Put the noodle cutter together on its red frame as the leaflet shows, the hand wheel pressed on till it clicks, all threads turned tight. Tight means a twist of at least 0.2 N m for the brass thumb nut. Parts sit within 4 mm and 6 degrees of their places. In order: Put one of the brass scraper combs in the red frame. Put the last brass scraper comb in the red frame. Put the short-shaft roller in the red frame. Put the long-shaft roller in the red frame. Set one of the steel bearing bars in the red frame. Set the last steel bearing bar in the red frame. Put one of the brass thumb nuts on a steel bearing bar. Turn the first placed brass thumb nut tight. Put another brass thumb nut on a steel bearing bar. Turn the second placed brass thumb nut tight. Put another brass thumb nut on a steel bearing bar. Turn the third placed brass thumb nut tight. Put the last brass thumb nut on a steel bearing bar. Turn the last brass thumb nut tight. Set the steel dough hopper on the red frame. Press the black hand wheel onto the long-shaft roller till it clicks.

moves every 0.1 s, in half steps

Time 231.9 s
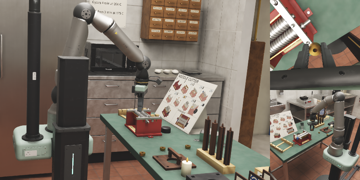C511 R514611682501600500480500402023e443499661

R485502536
R492518522
R497522508
R499514502
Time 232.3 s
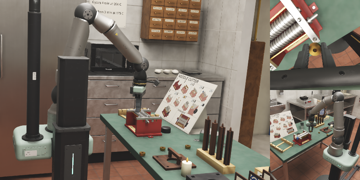C511 R511614687500600500480500402023e444499662

R500504500
hold
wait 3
R506502499
R508504498
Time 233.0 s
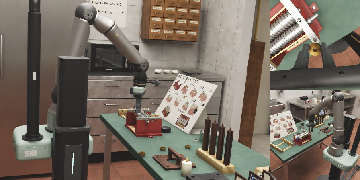C511 R511614687501600500480500402023e445499662

R508504498
R506504499
R503504499
R501504498
